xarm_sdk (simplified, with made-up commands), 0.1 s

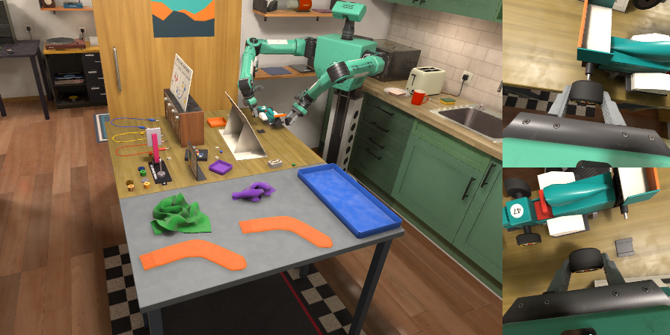R 605 -245 90, -34 14 -93, 40 92 -1, 51. L 447 -84 47, 59 -25 -77, -40 -92 0, 51. Base. Camera 2180 1169 954, -64 -57 -51, -69 72 6
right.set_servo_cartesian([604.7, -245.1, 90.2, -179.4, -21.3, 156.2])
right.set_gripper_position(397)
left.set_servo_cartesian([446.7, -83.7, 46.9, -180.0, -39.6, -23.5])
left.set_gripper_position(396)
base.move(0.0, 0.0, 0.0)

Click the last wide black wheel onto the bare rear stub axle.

right.set_servo_cartesian([610.2, -193.9, 71.7, -179.5, -30.4, 156.2])
right.set_gripper_position(321)
left.set_servo_cartesian([446.6, -83.7, 46.9, -180.0, -39.6, -23.5])
left.set_gripper_position(320)
